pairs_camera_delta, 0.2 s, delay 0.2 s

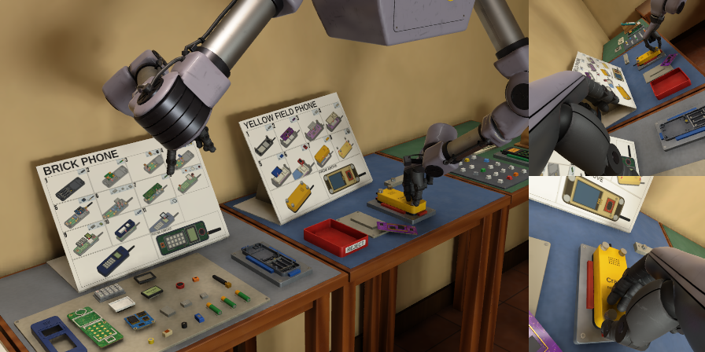R 403 62 1762, 3 93 36, -18 -35 92, 19, tips 15 30 124, 22 64 126, 5 64 125, -11 40 66, -27 38 59. L -162 -40 1423, 16 88 45, -64 45 -63, 96, tips 15 12 123, 26 -105 124, 5 -106 125, -16 -106 122, -40 -102 103. Base. Camera 767, -3 -93 -36

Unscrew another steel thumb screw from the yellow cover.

R: position x=-1 y=-1 z=+3 rotation rx=+1.5 ry=+43.1 rz=+16.5 grip=+1 thumb thumb_x=+0 thumb_y=-1 thumb_z=+0 index index_x=+0 index_y=+0 index_z=+0 middle middle_x=+0 middle_y=-1 middle_z=+0 ring ring_x=+0 ring_y=+0 ring_z=+0 little little_x=+0 little_y=+0 little_z=+0 | L: position x=+0 y=+0 z=+0 thumb thumb_x=+0 thumb_y=+0 thumb_z=+0 middle middle_x=+0 middle_y=+0 middle_z=+0
